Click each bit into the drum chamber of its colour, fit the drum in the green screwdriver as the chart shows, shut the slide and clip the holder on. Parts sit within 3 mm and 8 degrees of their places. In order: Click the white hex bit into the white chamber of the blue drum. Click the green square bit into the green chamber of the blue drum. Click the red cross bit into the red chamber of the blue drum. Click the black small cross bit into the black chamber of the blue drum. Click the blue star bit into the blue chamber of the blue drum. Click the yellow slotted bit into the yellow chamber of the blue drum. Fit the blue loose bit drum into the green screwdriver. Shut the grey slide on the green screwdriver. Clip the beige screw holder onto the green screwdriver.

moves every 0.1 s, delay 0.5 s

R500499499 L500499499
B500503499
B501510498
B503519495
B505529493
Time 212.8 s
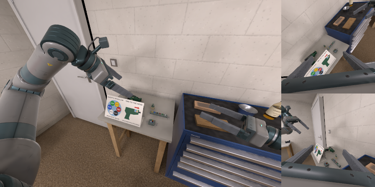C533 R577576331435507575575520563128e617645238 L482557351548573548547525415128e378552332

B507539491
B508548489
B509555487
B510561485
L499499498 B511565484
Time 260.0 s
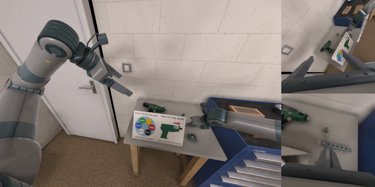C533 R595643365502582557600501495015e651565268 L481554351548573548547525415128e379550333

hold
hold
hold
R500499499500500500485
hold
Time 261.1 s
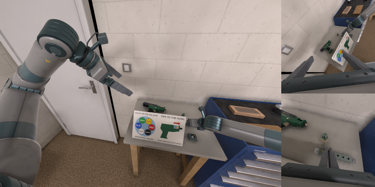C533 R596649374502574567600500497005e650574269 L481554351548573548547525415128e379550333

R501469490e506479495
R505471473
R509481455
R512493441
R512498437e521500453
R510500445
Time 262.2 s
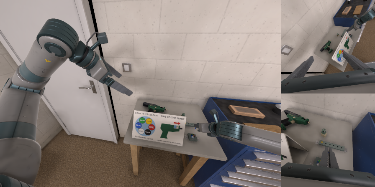C533 R599640353502574567600500497005e659568252 L481554351548573548547525415128e379550333

hold
R500499499
hold
hold
R490499500e496499510 Le498497499
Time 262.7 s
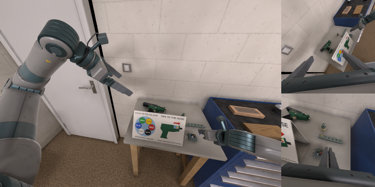C533 R601640346502574567600500497005e661568246 L481554351548573548547524415128e379550333

R481499500e493501517
R471499501e490503525
R469501500
R474503500
R481506500
R490508500
R495509499
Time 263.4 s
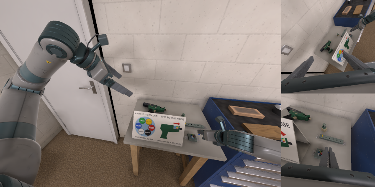C533 R598642346502574567600500497005e659570250 L481556351548573548547525415128e378551332

R499509499
R500508499
R500505499
hold
hold
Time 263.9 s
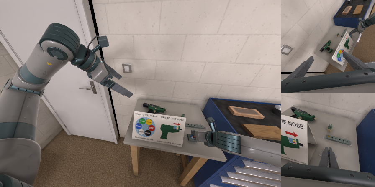C533 R589644347502574567600500497005e656573256 L481556351548573548547524415128e379551332

hold
R500500499500500500510
hold
hold
hold
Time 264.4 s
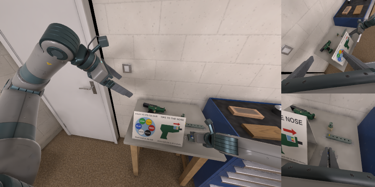C533 R589647347502574567600500497005e656575256 L481556351548573548547525415128e378551332

R500499499499499500500
R500498498494498500500
R500496498488497499500
R500495497482496499500e494469521
R499494497479496499500e492465525
R499494497477495500500
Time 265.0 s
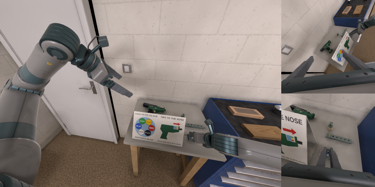C533 R589647347502574567600500497015e656575256 L481556351548573548547524415128e378551332

R499494496476495499500
R500494496476494499500
R499495496477493498485
R499497496477492498500
R499499496477492498500
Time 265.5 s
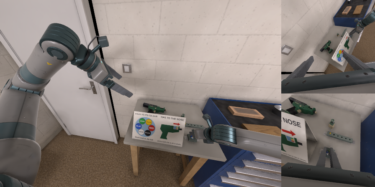C533 R589646346499587549600499503015e654565263 L481556351548573548547525415128e378551332

R499499496478492498500
R499500497481493498500e477492530
R500503497487495498500
R500507498
R500511498
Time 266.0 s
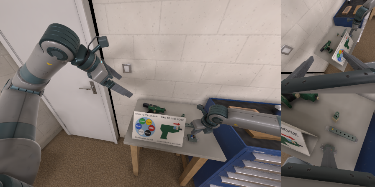C533 R589645345499598518599499513000e648557274 L481556351548573548547525415128e378551332

R500513498
R501513499
R501513499
hold
hold
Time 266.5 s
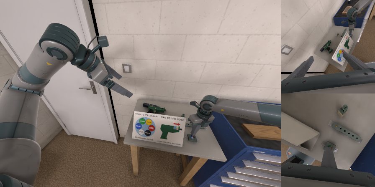C533 R589646344500600500598500519000e642555281 L481556351548573548547524415128e379551332

hold
hold
R501502498
R501495498501500501515
R501488500506499502500
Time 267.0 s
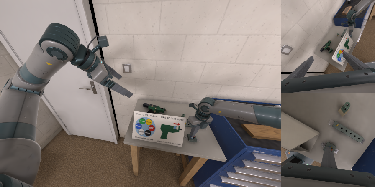C533 R589649345501600500598499519000e641557283 L482556351548573548547525415128e379551333

R501481503512499503500
R501481512518499504500
R501487520521500504500
R501495528522500505500
R501500532523499505500
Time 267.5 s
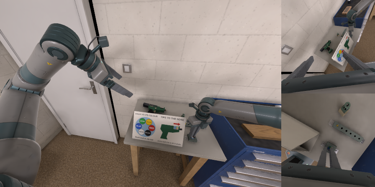C533 R589648344500600503598500520015e642556281 L481556351548573548547524415128e379551332

R501501533523499505500
R500501532523499505500e509518485
R500500532523499505500e507520487
R500500532523499505500e507523486
R500503534522499505500e503527491
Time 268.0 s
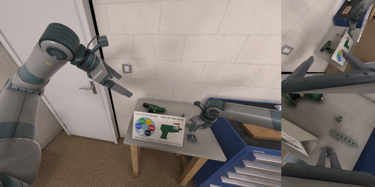C533 R589644353494596528598500520015e648558273 L481556351548573548547525415128e379551332

R500506534520500504500
R499512528514500503500
R498517518
R498515509
R499510503
